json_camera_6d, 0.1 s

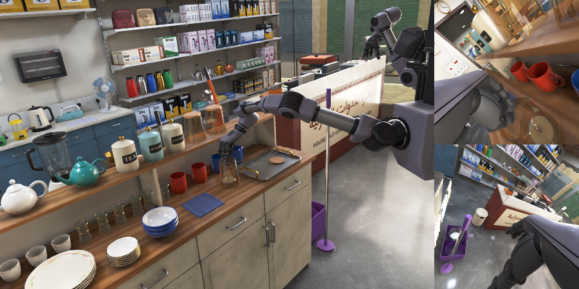R 830 -473 1655, 11 93 36, -11 -35 93, 96, tips 15 -12 123, 26 105 124, 5 106 125, -16 106 122, -40 102 103. L 46 57 1535, -4 97 23, 94 -4 34, 9, tips 15 -34 124, 22 -59 125, 5 -58 125, -11 -41 64, -27 -37 58. Base. Camera 766, -11 -93 -36
{"right": {"position": [0.830, -0.473, 1.655], "rotation": [-0.988, 0.140, -0.063, -0.108, -0.348, 0.931], "gripper": 0.096, "thumb": [0.015, -0.012, 0.123], "index": [0.026, 0.105, 0.124], "middle": [0.005, 0.106, 0.125], "ring": [-0.016, 0.106, 0.122], "little": [-0.040, 0.102, 0.103]}, "left": {"position": [0.046, 0.057, 1.535], "rotation": [-0.339, -0.233, 0.912, 0.940, -0.040, 0.339], "gripper": 0.009, "thumb": [0.015, -0.034, 0.124], "index": [0.022, -0.059, 0.125], "middle": [0.005, -0.058, 0.125], "ring": [-0.011, -0.041, 0.064], "little": [-0.027, -0.037, 0.058]}, "base": [0.000, 0.000, 0.000]}

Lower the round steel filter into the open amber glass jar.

{"right": {"position": [0.830, -0.473, 1.655], "rotation": [-0.988, 0.141, -0.063, -0.109, -0.348, 0.931], "gripper": 0.096, "thumb": [0.015, -0.012, 0.123], "index": [0.026, 0.105, 0.124], "middle": [0.005, 0.106, 0.125], "ring": [-0.016, 0.106, 0.122], "little": [-0.040, 0.102, 0.103]}, "left": {"position": [0.046, 0.057, 1.535], "rotation": [-0.339, -0.233, 0.912, 0.940, -0.039, 0.339], "gripper": 0.012, "thumb": [0.015, -0.032, 0.124], "index": [0.022, -0.062, 0.125], "middle": [0.005, -0.062, 0.125], "ring": [-0.011, -0.040, 0.066], "little": [-0.028, -0.037, 0.059]}, "base": [0.000, 0.000, 0.000]}
